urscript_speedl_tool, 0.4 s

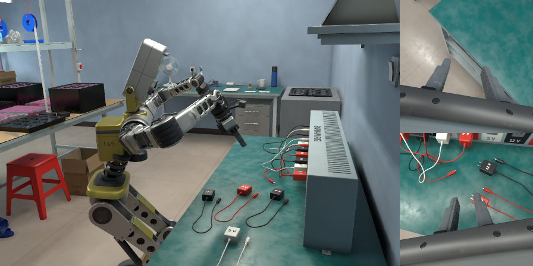R 154 400 1283, 54 84 5, 8 1 -100, 26. L 89 399 1873, 52 84 15, 28 0 -96, 54. Base. Camera 605, -1 27 96, 100 3 0

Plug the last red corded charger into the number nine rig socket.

speedl(in_tool([0.000, 0.000, 0.000, 0.00, 0.00, 0.00]), a=5) # right
rq_move(195) # right
speedl(in_tool([0.000, 0.000, 0.000, 0.00, 0.00, 0.00]), a=5) # left
rq_move(130) # left
set_base([0.103, -0.011, -0.481])
